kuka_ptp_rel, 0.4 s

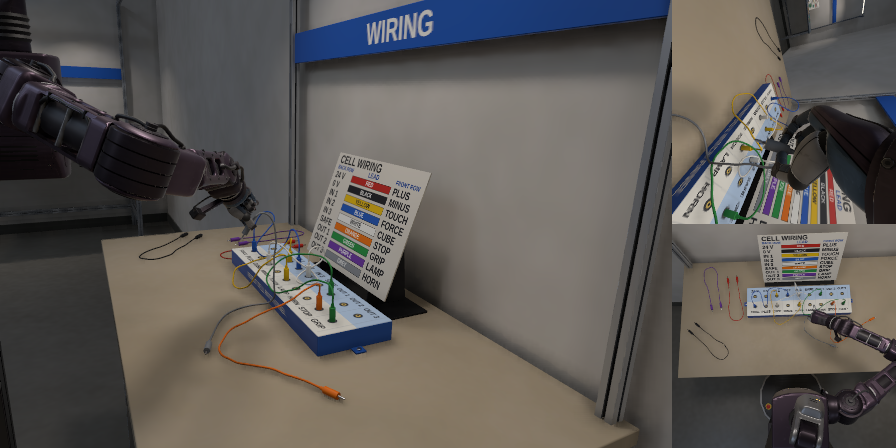R joints 61 63 -83 123 53 -30 -27, 465 -109 205, 60 4 -80, 4 100 8, 2, tips 14 28 90, 17 48 92, 5 38 53, -9 36 47, -18 35 43. Torso joints 783. Base. Camera 169 -1108 481, 43 87 -25, 90 -44 3

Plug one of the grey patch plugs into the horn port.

PTP_REL {A1 -5.67, A2 -4.04, A3 1.42, A4 -14.39, A5 -12.58, A6 13.50, A7 -6.47}
GRIP(0.0)
SET_thumb({thumb_x 0.8, thumb_y 4.0, thumb_z -2.1})
SET_index({index_x 0.8, index_y -3.6, index_z -2.3})
